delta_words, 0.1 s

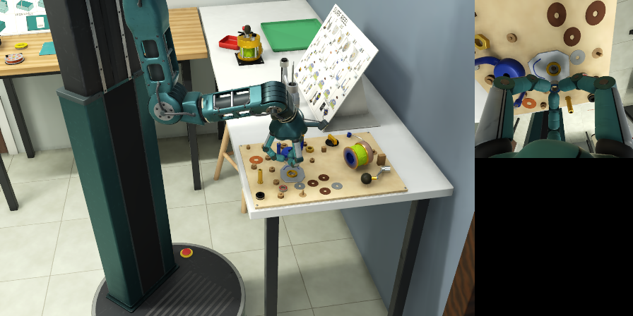R 113 827 1155, 2 100 -1, -59 0 -81, 15, tips 0 -15 136, 15 9 136, -13 8 136. Base. Camera 883, -2 57 82, 100 3 0

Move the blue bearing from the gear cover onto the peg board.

R left 30 up 10 ccw 8 close 14t500502499i497497498m504498498 B500500500
